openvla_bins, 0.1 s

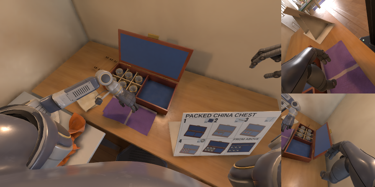R 417 -83 375, -18 35 92, -69 -71 13, 42, tips 15 18 125, 24 75 125, 6 75 125, -10 40 66, -21 39 60. L -72 85 646, 0 52 86, -91 -35 21, 53, tips 15 -13 124, 24 -81 125, 6 -81 125, -10 -40 66, -21 -39 60. Base. Head 9 59. Camera 1477, 0 -52 -86

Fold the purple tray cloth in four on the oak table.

128 128 128 128 128 128 111 128 128 128 128 128 128 128 128 128 128 128 128 128 128 128 128 130 132 128 129 128 157 128 129 128 128 127 128 128 127 128 128 128 128 128 128 128 128 128 128 128 128
